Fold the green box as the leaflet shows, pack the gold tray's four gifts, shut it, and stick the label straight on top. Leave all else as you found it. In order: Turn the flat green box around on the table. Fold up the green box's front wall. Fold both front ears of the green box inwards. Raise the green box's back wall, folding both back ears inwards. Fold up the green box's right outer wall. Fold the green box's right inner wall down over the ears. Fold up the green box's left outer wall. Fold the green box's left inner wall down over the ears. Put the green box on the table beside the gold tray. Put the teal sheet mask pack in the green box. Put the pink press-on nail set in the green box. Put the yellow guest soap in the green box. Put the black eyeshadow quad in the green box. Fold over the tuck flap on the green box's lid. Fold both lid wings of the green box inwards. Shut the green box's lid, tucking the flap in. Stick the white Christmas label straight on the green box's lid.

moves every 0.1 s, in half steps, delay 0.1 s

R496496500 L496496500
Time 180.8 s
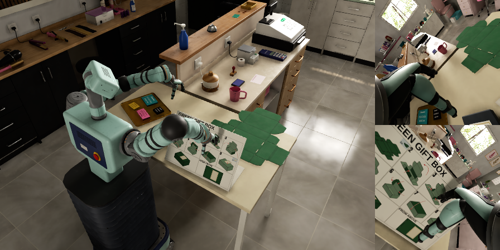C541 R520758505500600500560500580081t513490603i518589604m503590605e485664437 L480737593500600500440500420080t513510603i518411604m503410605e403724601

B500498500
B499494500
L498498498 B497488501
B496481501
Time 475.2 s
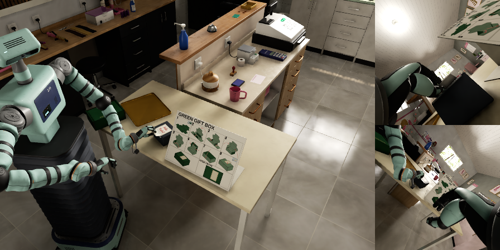C541 R402762475523594526562466570026t512520604i517558606m503559605e333692404 L443791572568553551457585468000t513465604i517456604m503456606e367755598

L500464504
L500460504
L502454504
L498446502
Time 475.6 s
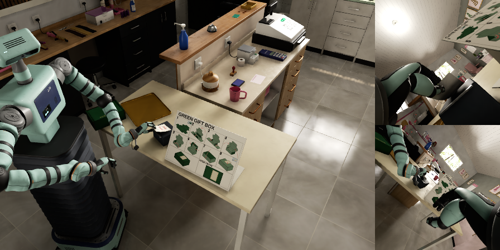C541 R402762475523594526562466570026t512520604i517558606m503559605e332692404 L443783572568553551457585468000t513465604i517456604m503457605e367754602

L494438499e510488521
L492430497e512486520
L492430497e510488515
L492442497
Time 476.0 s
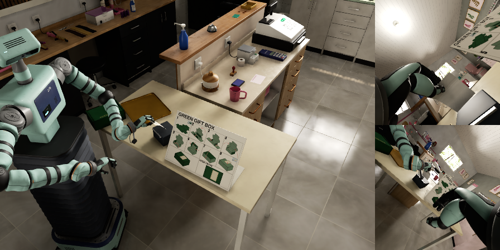C541 R402762475523594526562466570026t512520604i517558606m503559605e333692404 L442770571568553551457585468000t513465604i517456604m503457605e369752607

L494458499
L496478502
L498492502
hold
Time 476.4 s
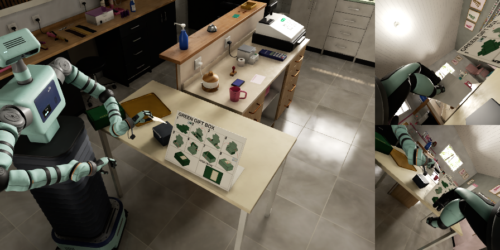C541 R402762475523594526562466570026t512520604i517558606m503559605e333692404 L441763571568553551457585468000t513465604i517456604m503457605e370751609

hold
hold
hold
hold
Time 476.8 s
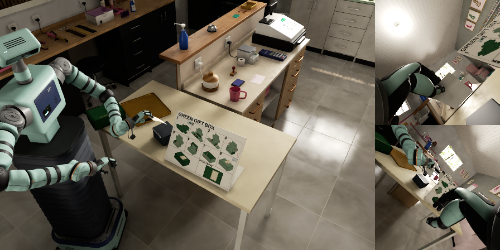C541 R402762475523594526562466570026t512520604i517558606m503559605e333692404 L441763571568553551458585468000t513465604i517456604m503457605e370751609

L500498504
hold
hold
hold
B499501503
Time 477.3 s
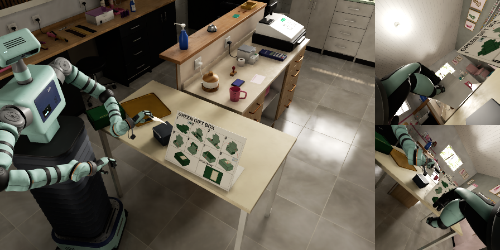C541 R402762475523594526562466570026t512520604i517558606m503559605e333692404 L442763571568553551458585468000t513465604i517456604m503457605e370751609

B495505513
B490511527
B484516541
B480520552
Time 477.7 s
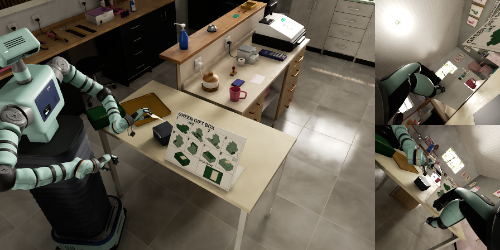C541 R403762483521594527558466574026t512520604i517558606m503559605e336692408 L437763581565553555459585466000t513465604i517456604m503457605e365751614

B476523562
B473525569
B472527572
B472527572
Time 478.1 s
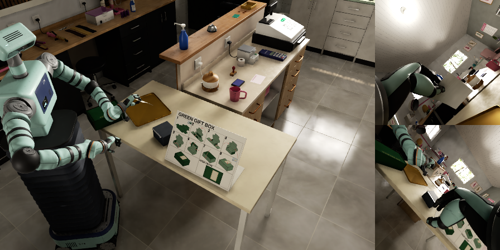C541 R401762515515594530543466584026t512520604i517558606m503559605e349692425 L415763618553553566467585459000t513465604i517456604m503457605e340751634

B472526570
B475524565
B478521556
B482517546
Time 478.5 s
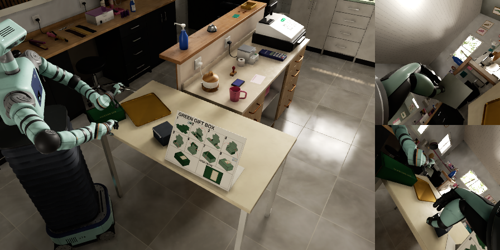C541 R392762546509594533525466591026t512520604i517558606m503559605e361692449 L385763650538553576476585453000t513465604i517456604m503457605e308751650

B487512533
B493507519
hold
hold
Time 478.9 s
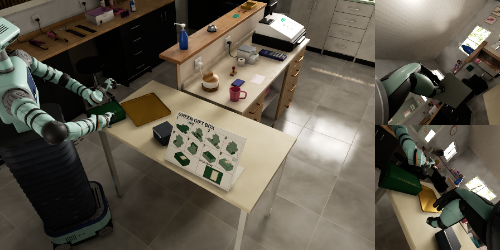C541 R386762558506594533517466593026t512520604i517558606m503559605e365692461 L370763661532553579480585451000t513465604i517456604m503457605e291751655

hold
hold
hold
hold
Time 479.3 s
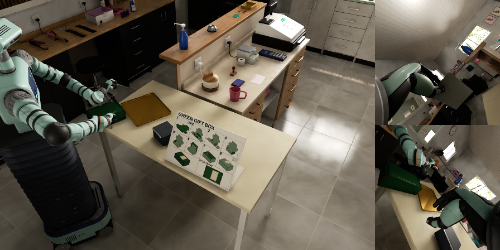C541 R388762557506594534517466592026t512520604i517558606m503559605e365692461 L372763660531553579480585451000t513465604i517456604m503457605e291751655

hold
hold
hold
hold
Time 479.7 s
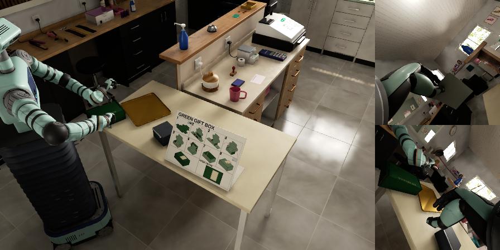C541 R387762558506594534517466592026t512520604i517558606m503559605e365692461 L371763660532553579480585451000t513465604i517456604m503457605e291751655

Le497506494
Le484522480
Le476534465
Le473538457
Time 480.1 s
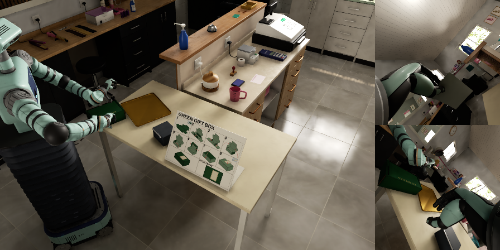C541 R387762558506594534517466592026t512520604i517558606m503559605e365692461 L371763660531553579480585451000t513465604i517456604m503457605e289753653

Le474536451
Le474532451
L496496500500506502500
L494494499498516504500
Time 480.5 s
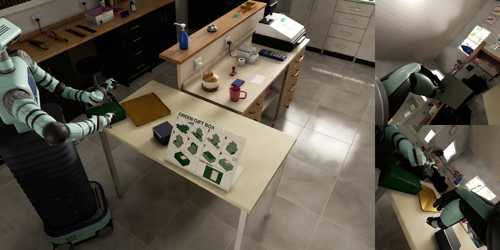C541 R387762557506594534517466592026t512520604i517558606m503559605e365692461 L371763660532554578479584451000t513465604i517456604m503457605e283761643

L490492499493528507500
L488490499491536511500
L488488497490542513500
R494498503 L489488495488546513500
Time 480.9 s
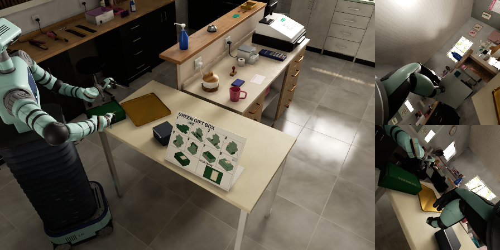C541 R387762558506594534517466592026t512520604i517558606m503559605e365692461 L370761659544560567463580453000t513465604i517456604m503457605e276760651

R489500509498500502500 L489488493488546515500
R486502514496504502500e487558488 L489486495488546515500
R476508531492512503500 L489486495488548515500
R466512548487522505500 L491486495488548515500e470422579
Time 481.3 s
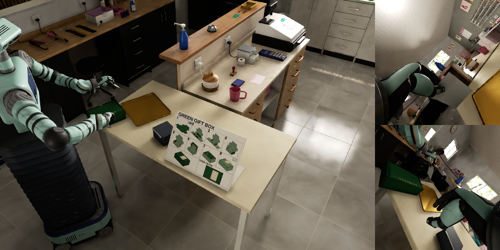C541 R384764561505595530521470593026t512520604i517558606m503559605e363703460 L368759656557572540437569466000t513465604i517456604m503457605e265748672

R458514566483530506500 L490486497488546513500e475412572
R451518577481534508500 L490490497487546511500
R446518582481536510500 L487494492489548507500
R444518582481534510500 L483498488492548501500
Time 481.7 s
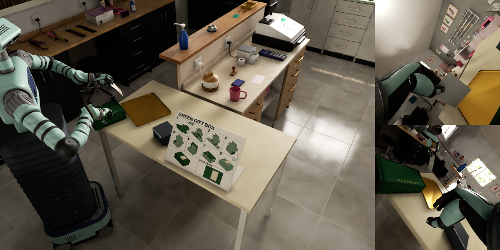C541 R375767574505598517541482589026t512520604i517558606m503559605e365721469 L367758654560578516424562483000t513465604i517456604m503457605e261734682

R447518576479532508500 L478504483493548493500
R452518567481528508500 L474510479493548489500
R462510548487520505500 L473514475494548485500
R476504529492514501500 L475516473494548485500
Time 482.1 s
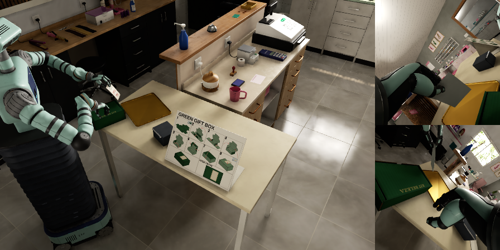C541 R364772590500600503561497579026t512520604i517558606m503559605e368737496 L362759649565575489425566508000t513465604i517456604m503457605e253726687

R489502511 L475516473496548485500
R496500500 L475516473496548485500
R500498496500500500500 L475516471494548485500
L475514471494548485500
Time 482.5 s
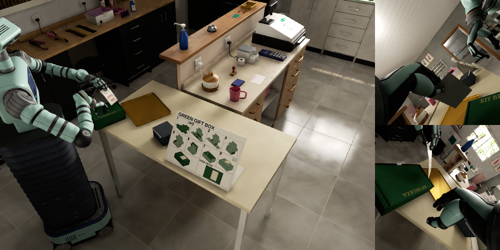C541 R362773593500600500565500576026t512520604i517558606m503559605e367739503 L357763643564567463440574530000t513465604i517456604m503457605e245738679

L477514471494548485500
L477514471494548485500
L477512473493546487500
L479508475495542487500
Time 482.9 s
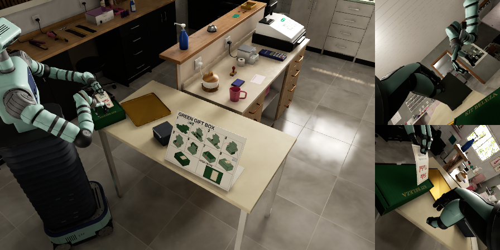C541 R362773593500600500565500576026t512520604i517558606m503559605e367739503 L352767636554558439463582544000t513465604i517456604m503457605e250744675

L484506480497532490500
L490504485499522494500
hold
L496498496500504500500
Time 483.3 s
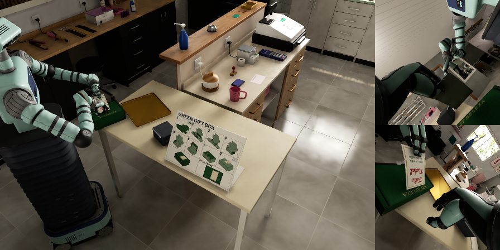C541 R363773593500600500565500576026t512520604i517558606m503559605e367739503 L349769633544553427478585549000t513465604i517456604m503457605e257745675

hold
hold
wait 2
R500498496 L500496496
hold
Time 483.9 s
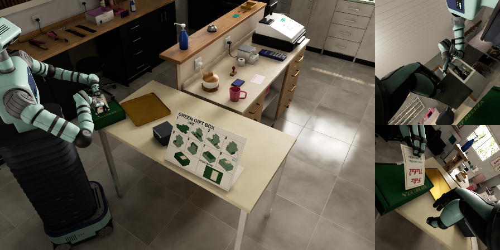C541 R362773593500600500565500576026t512520604i517558606m503559605e367739503 L348769633543553427479585549000t513465604i517456604m503457605e258744675

hold
hold
L498506496500498498500
L497516494502496498500
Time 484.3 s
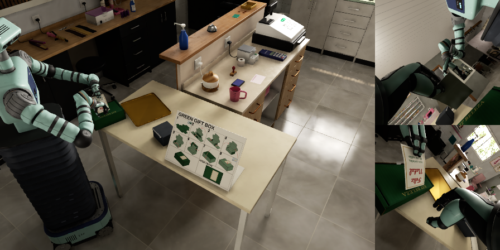C541 R363773593500600500565500576026t512520604i517558606m503559605e367739503 L349769632543553427479585549000t513465604i517456604m503457605e258744675

L495524491502496498500
L495526491502496496500
L496524496
L496520498
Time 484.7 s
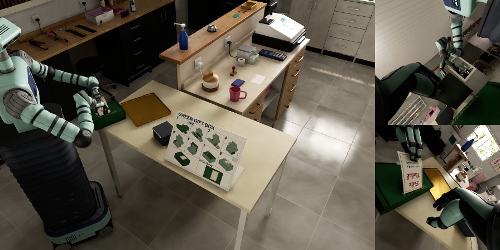C541 R363773593500600500565500576026t512520604i517558606m503559605e367739503 L348774631546553429479584549000t513465604i517456604m503457605e257747673

L494518503
L491518509
R498498500 L491520511
R495502509500502500500 L491522509
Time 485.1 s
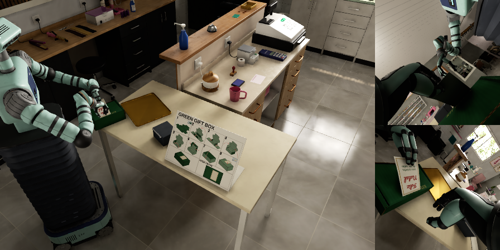C541 R363773593500600500565500576026t512520604i517558606m503559605e367739503 L347779632547553429479584549000t513465604i517456604m503457605e258748671

R484512534500506500500 L491522509
R475522559500508500500 L493522509
R471530575500510500500 L495520507
R472534579500510500500e474518584 L496514504
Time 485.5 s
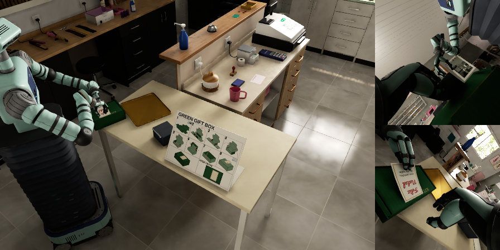C541 R360776600500600500567500574026t512520604i517558606m503559605e365742512 L346784635547553429479584549000t513465604i517456604m503457605e259749670

R480538570e480510570
R489540555502504500500e482506552 L498498498
R498536538
R501530522 L498496496t500492497
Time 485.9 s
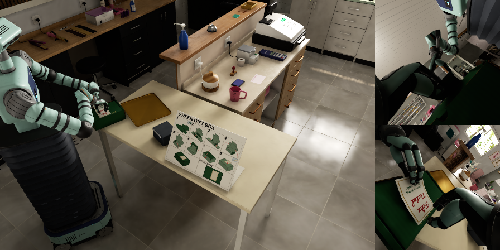C541 R356785616500600499571501570026t512520604i517558606m503559605e360745527 L345787636547553429479585549000t513465604i517456604m503457605e259750670

R501524510
R500518502
R498514498
R498508496
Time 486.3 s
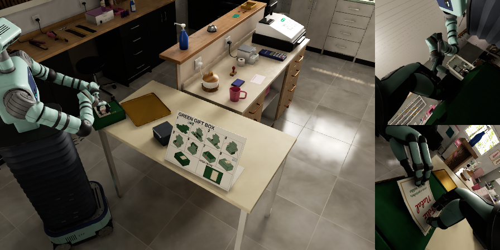C541 R356791619500600500571501570026t512520604i517558606m503559605e358746530 L345786635546553429479584549000t513465604i517456604m503457605e259750670

R498508496
Ri501501500
hold
hold
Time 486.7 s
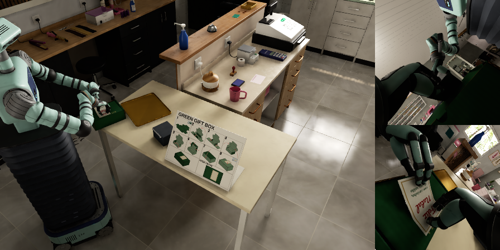C541 R356791619500600500571500570026t512520604i517558605m503559605e358746530 L345786635547553429479584549000t512465604i517456604m503457605e259750670

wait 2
Rt501501501
Ri500501500
Rm501499501
Rt501500500
R498508498500500498500 Lt500494498i500504499m500503499
Ri500499500 Lt500498499i500501499m500501499
Lt500501500i500499500m500499500
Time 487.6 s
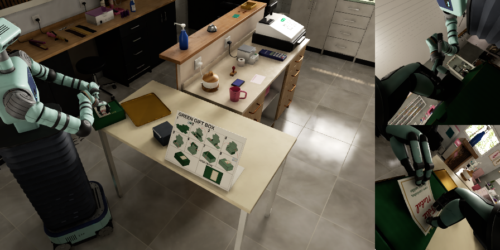C541 R356791619500600500571500570026t513520605i518559605m504558605e358746530 L345786635546553429479584549000t512465604i517455604m503457605e259750670

Rm500501501 Lt500501500
Lt500502500i500498500m500498500
Lt500503500i500497500m500497500
Rm499501500 Lt500504500i500497500m500496500
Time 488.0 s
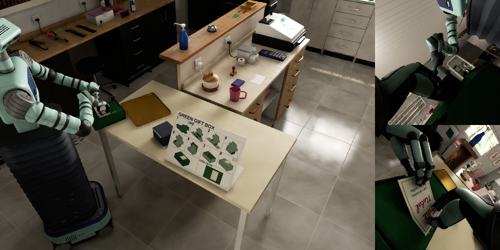C541 R356791620500600500571500570026t512520605i518558605m504558605e358746530 L345786635546553429479584549000t512467604i517454604m503455605e259750670

Lt500504500i500499500
hold
Rm500501501
Rt502500500
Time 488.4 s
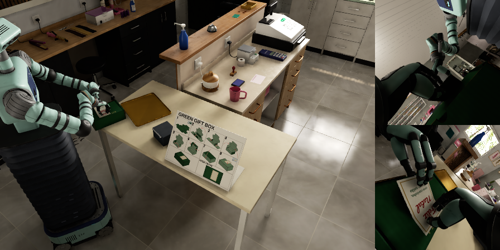C541 R356791620500600500571500570025t512520604i518558605m503558605e357746530 L345786635546553429479584549007t512471604i518452604m503452605e259750670

L500498502
L498498502
Rm500502501 L496496504
hold
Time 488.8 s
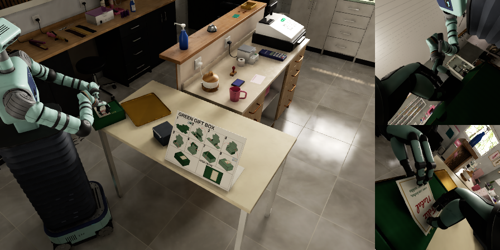C541 R356791620500600500571500570026t512520604i518558605m503558605e357746530 L345787635546553429479584549007t513472604i517452604m503451605e259750670

L495496505t500499499
Lt500498499
L495496505
L495496507t500497499
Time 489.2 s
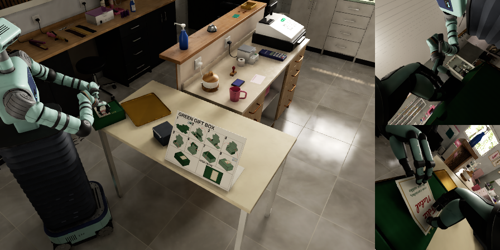C541 R356791620500600500571500570025t513520604i518558605m504558605e357746530 L344787636546553429479584549008t512472604i517452604m503451605e259749670

L495496507
Rm500503501 L496498504t500500501i500499501m500498500
Rt502500501 L496498502t500502501i500498501
hold
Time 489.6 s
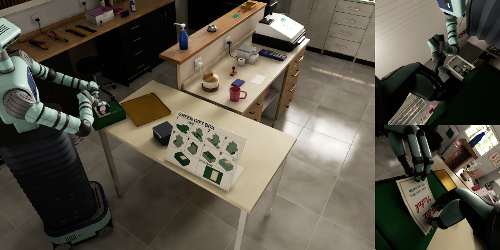C541 R356791620500600500571500570025t513520604i518558605m503558605e358746530 L344786638547553429479584549006t513470604i518452605m503451605e259749671

L498498502
L498498504i500499500
hold
Rt501499500 L498496502
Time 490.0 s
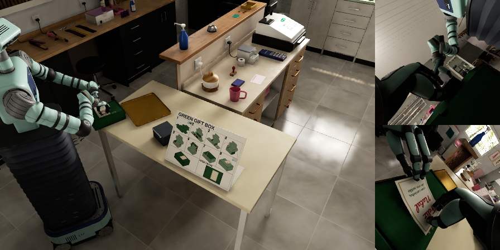C541 R356791619500600500571500570025t513521605i518558605m504559605e357746530 L343786638547553429479584549009t512472604i518450605m503450605e258749671

Rt501498500 L496496504
L495498505
L495498507
L495498507
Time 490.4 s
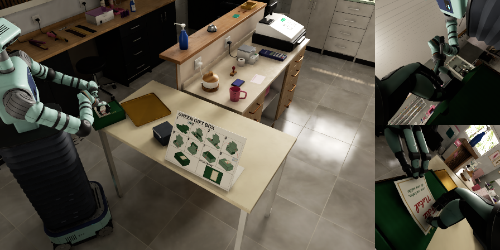C541 R356791620500600500571500570025t513520604i518558605m504558605e357746530 L342786639547553429479584549009t512472604i518450605m503450605e258748671

L493498505
Rt501498501 L493498505
Rm500503502 L495496505
L495496505
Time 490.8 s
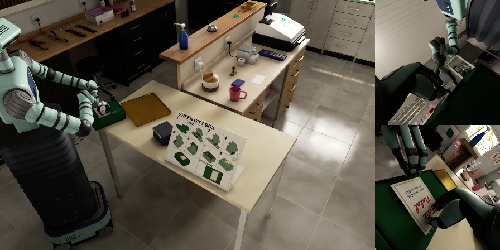C541 R356791620500600500571500570025t513520604i518558605m504558605e357746530 L341787641547553429479584549009t512472604i518450605m503450605e257748672

L499492512
L500484520
L502476532
L503472539
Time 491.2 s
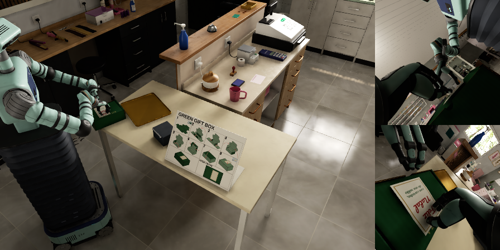C541 R356791620500600500571500570025t513520605i518558605m504558605e357746530 L340785644546553429479584549009t512472604i518450605m503450605e257747673

L502476534
L501482524
Rm499504501 L501488512
hold
